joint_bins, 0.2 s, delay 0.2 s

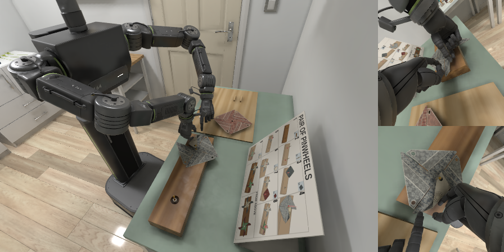R joints 78 -2 -109 78 -98 69 -8, 444 123 834, -1 60 -80, 1 -80 -60, 11, tips 13 23 105, 13 56 106, 5 37 62, -8 34 56, -18 33 50. L joints 69 64 -100 107 89 -29 -26, 457 206 850, 2 -3 -100, -49 87 -3, 0, tips 27 -66 80, 24 -92 102, 5 -34 54, -8 -31 49, -18 -31 46. Torso joints 752. Base. Camera 782 -376 1438, -43 60 -67, 84 54 -6

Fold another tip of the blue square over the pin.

133 153 123 168 119 127 147 35 128 128 128 128 128 128 128 128 128 128 128 128 128 128 128 129 125 126 128 124 129 133 0 128 128 128 128 128 128 128 128 128 128 128 128 128 128 128 128 128 128 128
